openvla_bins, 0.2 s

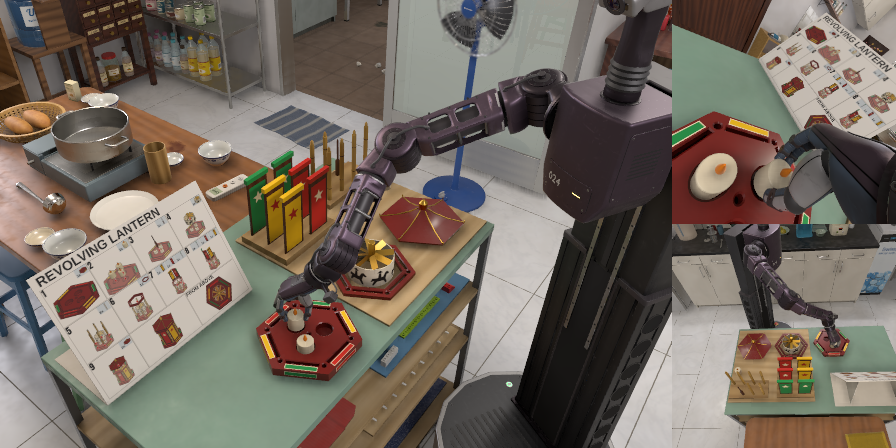R -93 203 1339, 0 79 61, -99 -8 9, 30, tips 12 15 104, 20 57 105, 6 58 106, -9 36 47, -19 36 43. Base. Camera 1049, 0 -78 -62

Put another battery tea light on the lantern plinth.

128 131 130 128 128 128 47 128 128 128 128 128 128 128 128 128 128 128 128 128 128 128 128 128 128
